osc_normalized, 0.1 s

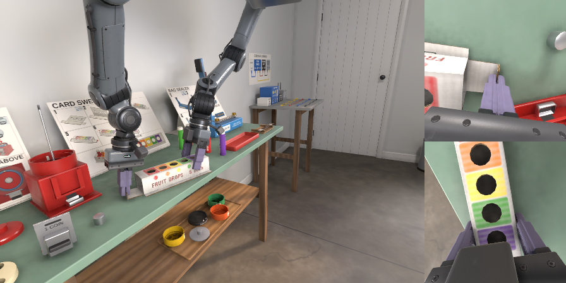R 268 135 887, 20 28 -94, 82 -58 0, 66. L 400 322 871, 10 15 -98, 57 81 18, 2. Base. Camera -29 788 1176, 30 -91 -29, -95 -29 -6

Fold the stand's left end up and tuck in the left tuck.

[0.000, 0.000, 0.000, 0.000, 0.000, 0.000, -0.21, 0.000, 0.000, -0.002, 0.004, -0.007, 0.000, 1.00, 0.000, 0.000, 0.000]
